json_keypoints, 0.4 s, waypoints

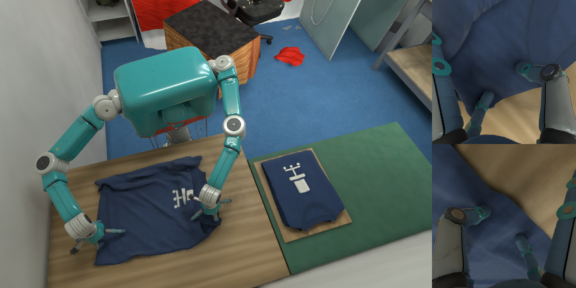R 463 -492 15, 0 -2 -100, -98 22 0, 51, tips 0 -32 123, 95 0 110, 0 33 123, -95 0 110. L 554 -14 18, 1 0 -100, -100 -4 -1, 47, tips 0 30 123, 95 0 109, 0 -30 123, -96 0 108. Base. Camera 834 -116 1132, -46 20 -86, 41 91 0
{"right": {"points": [463.2, -490.5, 134.8, 497.6, -500.1, 14.8, 427.9, -484.7, 14.8], "thumb": [0.0, -32.2, 123.2], "index": [95.0, 0.0, 109.7], "middle": [0.0, 32.5, 123.0], "ring": [-94.9, 0.0, 109.8]}, "left": {"points": [553.3, -14.3, 138.2, 521.0, -15.1, 17.9, 587.8, -12.6, 18.5], "thumb": [0.0, 30.2, 123.1], "index": [95.3, 0.0, 109.4], "middle": [0.0, -30.0, 123.1], "ring": [-96.4, 0.0, 108.2]}, "base": [0.0, 0.0, 0.000]}

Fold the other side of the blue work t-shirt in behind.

{"right": {"points": [462.8, -490.2, 132.1, 498.0, -500.0, 12.1, 426.9, -484.3, 12.1], "thumb": [0.0, -32.5, 123.4], "index": [96.7, 0.0, 108.0], "middle": [0.0, 32.6, 123.3], "ring": [-96.8, 0.0, 107.9]}, "left": {"points": [553.1, -14.1, 134.0, 520.7, -14.6, 13.7, 588.0, -12.7, 14.4], "thumb": [0.0, 30.8, 123.1], "index": [96.2, 0.0, 107.6], "middle": [0.0, -30.1, 122.7], "ring": [-96.8, 0.0, 108.7]}, "base": [-0.1, 0.0, 0.000]}
